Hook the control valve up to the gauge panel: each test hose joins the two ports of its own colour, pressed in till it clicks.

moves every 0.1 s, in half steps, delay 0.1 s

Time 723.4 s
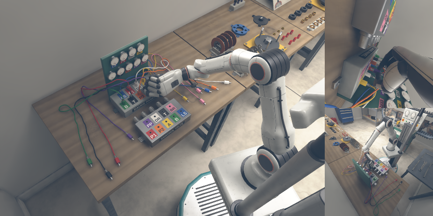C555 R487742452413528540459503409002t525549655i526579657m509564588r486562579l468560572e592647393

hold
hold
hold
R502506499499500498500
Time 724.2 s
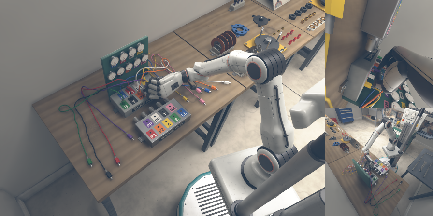C555 R488747452413529540459503409001t524550654i526580657m509564588r486562579l468560572e591648395

R503510498t504517492i504482490
Rt504520490i504480488
Rt505522489i505478486
Rt505526486i506475483
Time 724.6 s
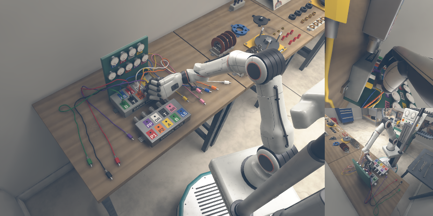C555 R488748452413529540459503409001t524550654i526580657m509564588r486562579l469559572e591649395

R504510500
R504516500
R506522501
R506526501499500498500
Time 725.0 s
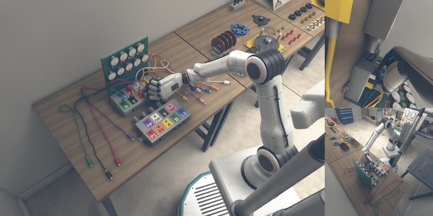C555 R488748452413529540459503409001t523550654i526580657m509564588r486562579l469559572e591649396

R506528501
R507528503
R507522503
hold
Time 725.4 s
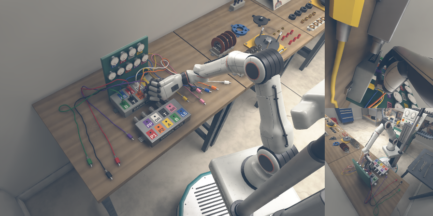C555 R488750452413529540459503409000t521551654i526580658m509564588r486562579l469559572e590650397

hold
R507516500t504513494i503486492
R509508499t500499500i500499500
R519498493i500501500
R529482486500500500500t500498500i500501500
R544470480496502493500t500498499i500501498
